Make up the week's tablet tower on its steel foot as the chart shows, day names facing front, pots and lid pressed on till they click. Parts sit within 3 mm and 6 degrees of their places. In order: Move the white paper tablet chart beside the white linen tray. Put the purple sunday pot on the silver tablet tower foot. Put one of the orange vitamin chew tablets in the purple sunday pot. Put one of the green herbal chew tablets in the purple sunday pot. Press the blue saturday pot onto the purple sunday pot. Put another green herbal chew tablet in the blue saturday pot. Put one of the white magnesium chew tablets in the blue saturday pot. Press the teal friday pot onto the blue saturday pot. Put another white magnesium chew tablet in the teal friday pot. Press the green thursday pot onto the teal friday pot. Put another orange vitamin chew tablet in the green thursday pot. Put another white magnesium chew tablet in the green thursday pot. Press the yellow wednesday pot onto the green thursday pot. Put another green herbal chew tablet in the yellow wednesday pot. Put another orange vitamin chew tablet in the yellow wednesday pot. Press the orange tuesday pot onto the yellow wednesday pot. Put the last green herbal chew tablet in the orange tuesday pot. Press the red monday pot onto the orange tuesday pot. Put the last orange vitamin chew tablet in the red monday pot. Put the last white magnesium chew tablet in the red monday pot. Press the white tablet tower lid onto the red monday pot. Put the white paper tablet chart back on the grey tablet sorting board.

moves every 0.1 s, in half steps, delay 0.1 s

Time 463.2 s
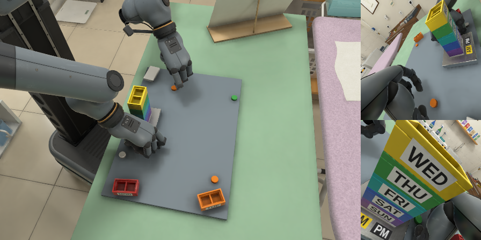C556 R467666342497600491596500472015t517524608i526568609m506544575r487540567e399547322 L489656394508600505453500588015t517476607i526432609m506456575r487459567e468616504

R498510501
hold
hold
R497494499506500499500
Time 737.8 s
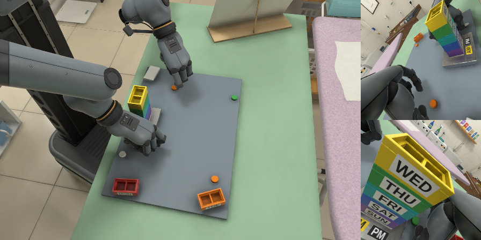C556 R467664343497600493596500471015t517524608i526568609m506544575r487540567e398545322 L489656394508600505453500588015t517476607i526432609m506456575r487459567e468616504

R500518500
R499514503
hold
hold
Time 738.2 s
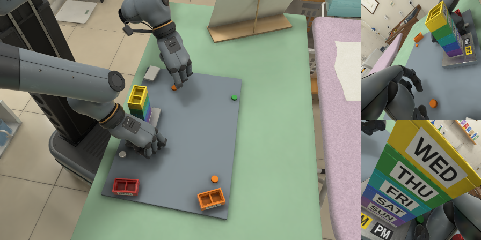C556 R467666343498600491596500471014t517525607i526568608m506544575r487540567e400548322 L488656394508600505453500588015t517476607i526432609m506456575r487459567e468616504

hold
R497494499506500499500
R497476499511500498500
R499452498512500497500
R499436498511500496500
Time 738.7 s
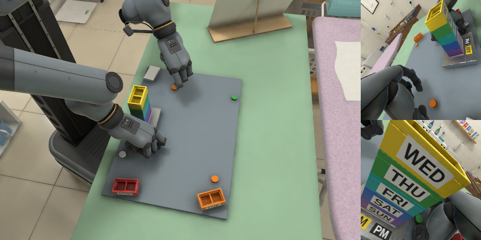C556 R467664343498600495596500471015t517524608i526568609m506544575r487540567e398547321 L488656394508600505453500588015t517476607i526432609m506456575r487459567e468616504

R500444500e481452504
R498464501e492464507
R501482502501500502500e499482505
Re498494501
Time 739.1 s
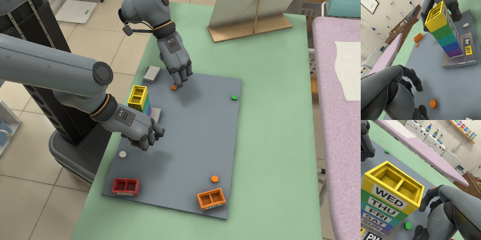C556 R467653343501600500596499471015t517524608i526568609m506544575r487540567e393538322 L488656394508600505453500588015t517476607i526432609m506456575r487459567e468616504

hold
hold
R500516500496500500500
R500536500492500502500
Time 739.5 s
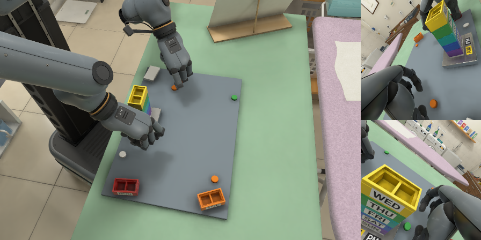C556 R467653343500600500596500470015t517524608i526568609m506544575r487540567e393537322 L488656394508600505453500588015t517476607i526432609m506456575r487459567e468616504

R499550503490500503500
R501554502490500503500
R500544500492500502500
R498530501494500501500
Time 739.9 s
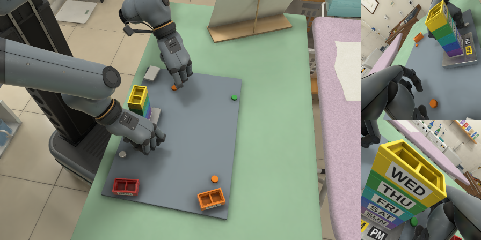C556 R467662343498600494596500471015t517524608i526568609m506544575r487540567e398544322 L488656394508600505453500588015t517476607i526432609m506456575r487459567e468616504

R498518501
R500514500
R498510501
hold
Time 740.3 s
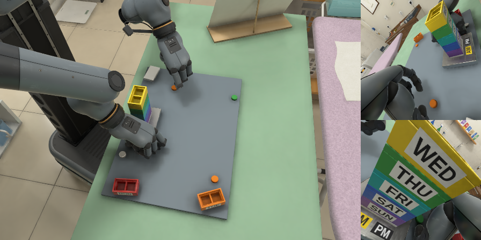C556 R467666343497600491596500471014t517525607i526568608m506544575r487540567e400548322 L488656394508600505453500588015t517476607i526432609m506456575r487459567e468616504

hold
R497494499504500500500
R497476499511500498500
R499452498512498497500
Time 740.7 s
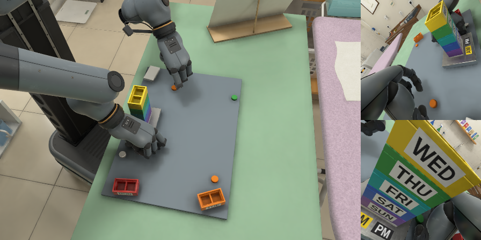C556 R467666343498600492596500470015t517525608i526568609m506544575r487540567e399548322 L488656394508600505453500588015t517476607i526432609m506456575r487459567e468616504

R499436498511498496500
R500444500506500499500
R501464502e495466508
R503482501e499478505
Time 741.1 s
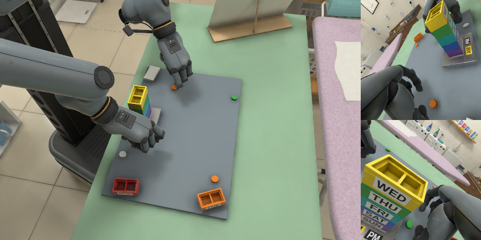C556 R467655343500600500596500471015t517524608i526568609m506544575r487540567e393539321 L488656394508600505453500588015t517476607i526432609m506456575r487459567e468616504

Re499492503
hold
hold
R498516501496500500500
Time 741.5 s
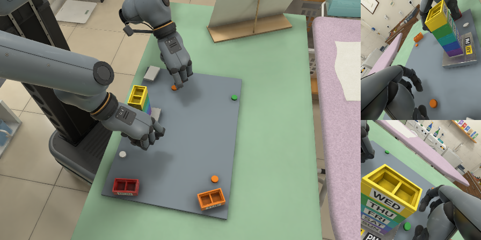C556 R467653343499600500596501471015t517524608i526568609m506544575r487540567e393537322 L488656394508600505453500588015t517476607i526432609m506456575r487459567e468616504

R498534501492500502500
R499548503492500502500
R501554502491500501500
R500544500491500501500
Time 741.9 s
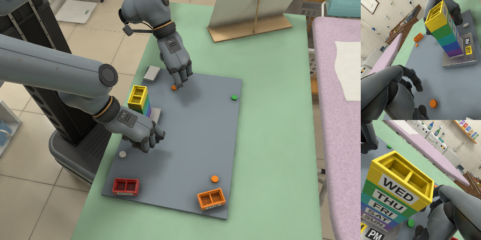C556 R467659343498600496596501471015t517524608i526568609m506544575r487540567e396542322 L488656394508600505453500588015t517476607i526432609m506456575r487459567e468616504

R498530501
R499518503497500499500
R500512500
R500510500
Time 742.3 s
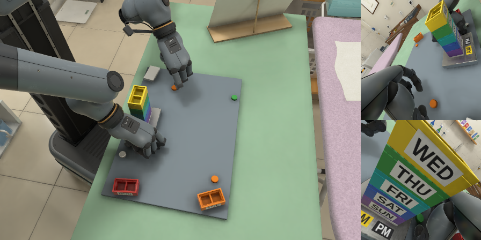C556 R467666343498600491596500471015t517524608i526568609m506544575r487540567e400548322 L488656394508600505453500588015t517476607i526432609m506456575r487459567e468616504

hold
hold
R497492499505500501500
R499474498512500500500
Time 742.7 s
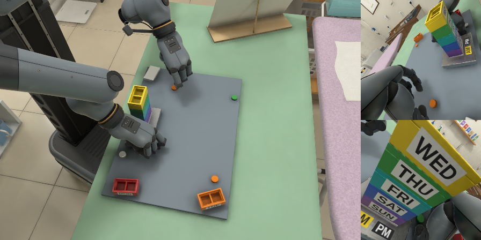C556 R467666343498600491596499471014t517525607i526568608m506544575r487540567e400548322 L488656394508600505453500588015t517476607i526432609m506456575r487459567e468616504

R501452497512500497500e478456499
R500438500510500497500
R498446501506500499500
R498464501
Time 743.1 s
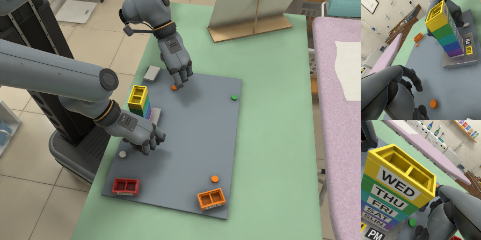C556 R467658343500600499596500471015t517524608i526568609m506544575r487540567e395540322 L488656394508600505453500588015t517476607i526432609m506456575r487459567e468616504

R502482499
hold
hold
R498500501
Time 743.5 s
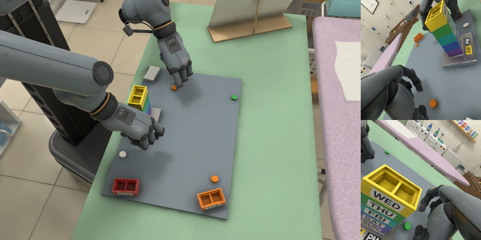C556 R467653343499600500596501471015t517524608i526568609m506544575r487540567e394536322 L488656394508600505453500588015t517476607i526432609m506456575r487459567e468616504

R498502501
R498516501496500500500
R501532502491500501500
R501548502489500502500
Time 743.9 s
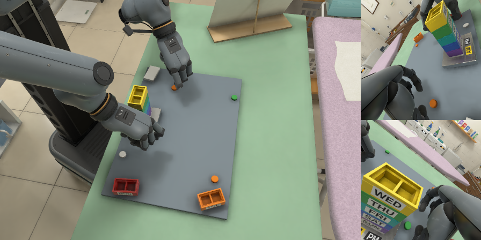C556 R467654343499600499596501471015t517524608i526568609m506544575r487540567e394538322 L488656394508600505453500588015t517476607i526432609m506456575r487459567e468616504

R501554502490500503500
R499544503492500502500
R499528503494500501500
R500518500
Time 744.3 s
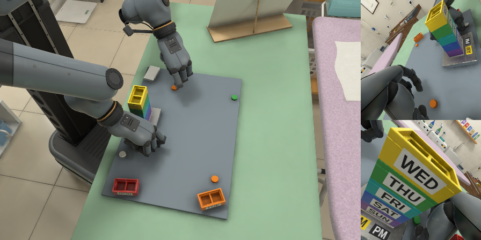C556 R467664343497600492596501471015t517524608i526568609m506544575r487540567e399546322 L489656394508600505453500588015t517476607i526432609m506456575r487459567e468616504

R500514500
hold
R497508499500500500500
hold
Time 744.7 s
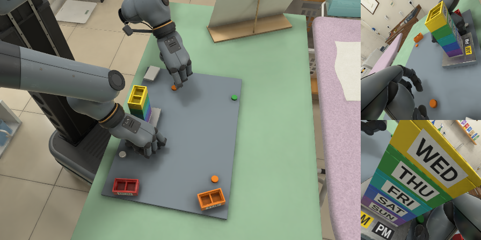C556 R467666343497600491596500471014t517525607i526568608m506544575r487540567e401548322 L488656394508600505453500588015t517476607i526432609m506456575r487459567e468616504

hold
R497492499506500499500
R497476499511500498500
R501452497512500497500
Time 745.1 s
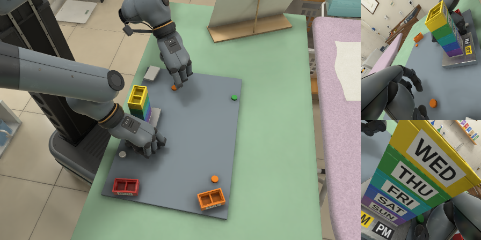C556 R467666343498600492596500471015t517525608i526568609m506544575r487540567e399547322 L488656394508600505453500588015t517476607i526432609m506456575r487459567e468616504

R501438497510500497500
R498444501506500499500e464468494
R498462501
R500482500
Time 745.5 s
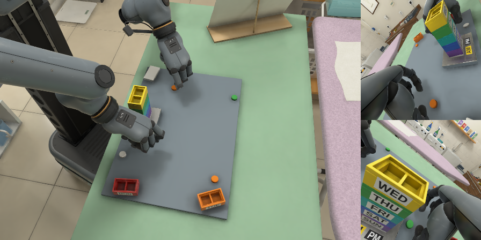C556 R467655343500600499596500471015t517524608i526568609m506544575r487540567e392540321 L488656394508600505453500588015t517476607i526432609m506456575r487459567e468616504

R502496499
hold
hold
R500516500496500500500
